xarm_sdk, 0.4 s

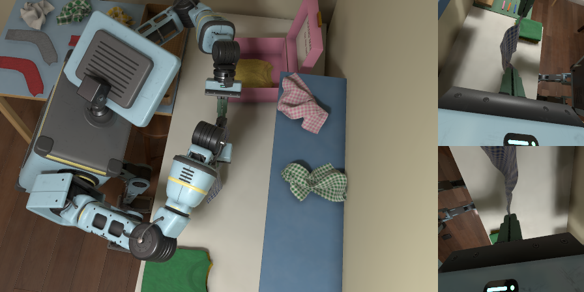R 479 -77 1118, 5 9 -99, 100 0 5, 2. L 477 88 1109, 3 -70 -71, -100 -2 -1, 2. Base. Camera 578 -639 2399, -7 43 -90, 99 13 -1
right.set_servo_cartesian([478.7, -77.3, 1118.4, 177.1, -5.4, 90.3])
right.set_gripper_position(12)
left.set_servo_cartesian([477.1, 88.0, 1108.6, -179.0, -44.4, -89.3])
left.set_gripper_position(15)
base.move(0.0, 0.0, 0.0)

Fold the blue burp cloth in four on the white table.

right.set_servo_cartesian([478.6, -77.1, 1118.3, 177.1, -5.4, 90.3])
right.set_gripper_position(6)
left.set_servo_cartesian([477.2, 88.3, 1108.9, -178.9, -44.4, -89.3])
left.set_gripper_position(42)
base.move(-0.1, 0.0, 0.0)
